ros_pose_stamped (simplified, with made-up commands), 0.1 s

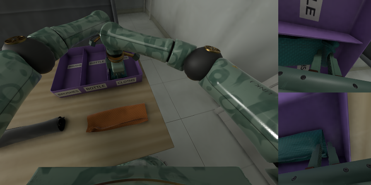R 565 105 30, 8 9 -99, -96 -24 -10, 16. L 773 158 26, 34 -5 -94, 91 27 32, 16. Base. Head 0 57. Camera 220 0 401, 54 0 -84, 0 -100 0
right_pose: {position: {x: 0.5649, y: 0.1054, z: 0.0298}, orientation: {x: -0.789, y: 0.612, z: -0.006, w: 0.060}}
right_gripper: {position: 0.0164}
left_pose: {position: {x: 0.7726, y: 0.1581, z: 0.0259}, orientation: {x: 0.600, y: 0.781, z: 0.085, w: 0.152}}
left_gripper: {position: 0.0163}
base: {forward: 0.0000, left: 0.0000, turn_left: 0.000}
head: {pan: -0.002, tilt: 0.999}

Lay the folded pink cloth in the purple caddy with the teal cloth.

right_pose: {position: {x: 0.5607, y: 0.1046, z: 0.0401}, orientation: {x: -0.789, y: 0.612, z: -0.002, w: 0.053}}
left_pose: {position: {x: 0.7781, y: 0.1602, z: 0.0359}, orientation: {x: 0.599, y: 0.779, z: 0.091, w: 0.162}}
base: {forward: 0.0000, left: -0.0001, turn_left: 0.000}
head: {pan: -0.005, tilt: 0.998}
